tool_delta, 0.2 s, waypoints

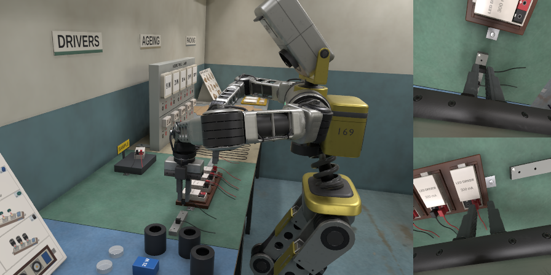R 53 471 1241, -1 100 0, 19 0 98, 20. L -53 474 919, 0 100 0, 98 0 -21, 13. Base. Camera 545, 1 29 96, 100 -4 0

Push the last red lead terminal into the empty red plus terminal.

R508542491500500500500 L517502475500500500487 B500500500
